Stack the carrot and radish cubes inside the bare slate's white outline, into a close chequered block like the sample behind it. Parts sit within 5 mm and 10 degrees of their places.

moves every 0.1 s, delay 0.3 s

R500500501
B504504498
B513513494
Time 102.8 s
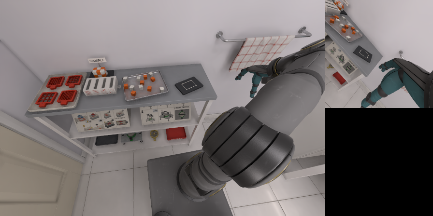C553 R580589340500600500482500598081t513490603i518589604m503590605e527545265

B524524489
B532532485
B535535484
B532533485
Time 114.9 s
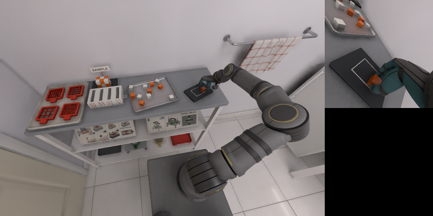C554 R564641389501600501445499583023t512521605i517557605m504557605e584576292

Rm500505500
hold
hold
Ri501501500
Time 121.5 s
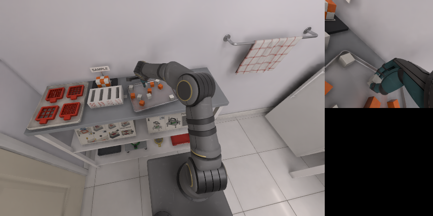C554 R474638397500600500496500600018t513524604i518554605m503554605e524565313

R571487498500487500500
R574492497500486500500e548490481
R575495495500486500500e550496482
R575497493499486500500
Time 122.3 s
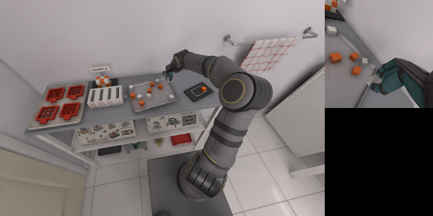C554 R515626395500600500469500595018t513524604i518554605m503554605e550557301

R570510485500487500500e550525482
R565512485500488500500e544526483
R554511487500491500500e533522486
R541509489e522516489
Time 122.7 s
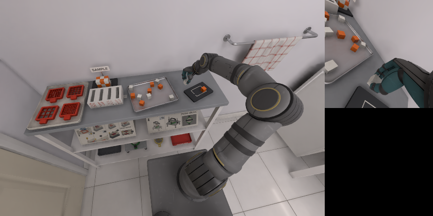C554 R539628390500600500454500589018t513524604i518554605m503554605e567561295

R524506493
R512503497
hold
hold
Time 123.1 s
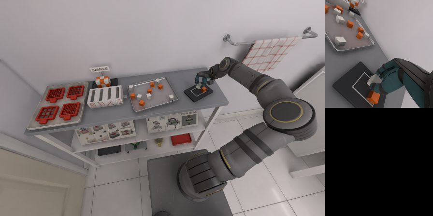C554 R557631386499600500446500584018t513524604i518554605m503554605e579569290

hold
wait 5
R499500500
hold
hold
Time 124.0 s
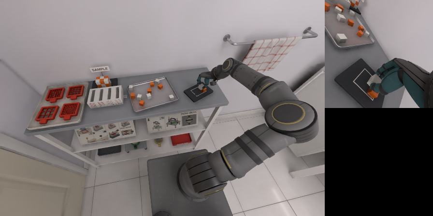C554 R559632385500600500446500584018t513524604i518554605m503554605e581570289

hold
R501506500500498500500
R501512500500497501500
R501516501500496501500
R501516501
R501514501
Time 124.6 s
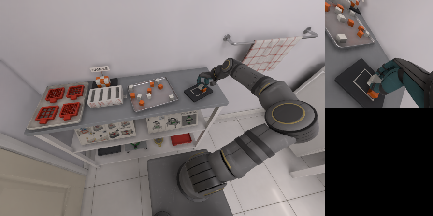C554 R558632385500600500445500584018t513524604i518554605m503554605e581570289

R501512501
R501510501
R501507501
R501504501
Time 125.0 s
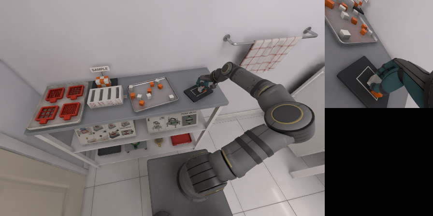C554 R559638385499600500442499582018t513524604i518554605m503554605e583573290

hold
hold
hold
Rt500506498i500496498m500497499
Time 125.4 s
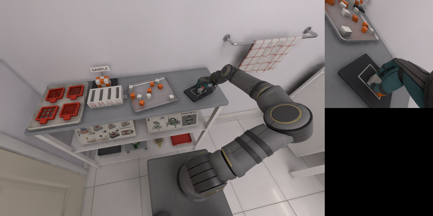C554 R559640386499600500442500582018t513524604i518554605m503554605e583574291

Rt500499500i500499500m500499500
Ri500501500m500501500
Rt500499500i500502500m500502500
Rt500499500i500503500m500503500
Rt500498500i500503500m500503500
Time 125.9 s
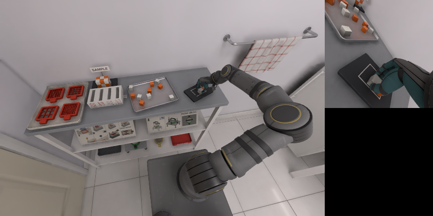C554 R559641386499600500442500582020t513522604i518554605m503554605e583574291

Rt500492500i500508500m500508500
Rt500493500
hold
Rt500498500
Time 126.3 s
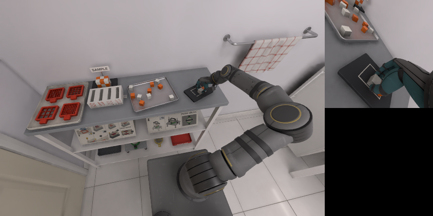C554 R559641386499600500442500582024t513521605i518558605m503557605e583574291

hold
hold
R499494500
R499482500
R489472503500502500500
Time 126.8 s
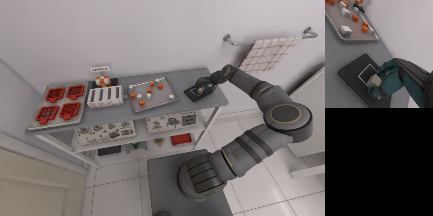C554 R559641386499600500442500582038t512514605i518564605m503564605e583574291

R473467506500505500500
R454470510500509500500
R439477513500511500500
R431484515500512500500
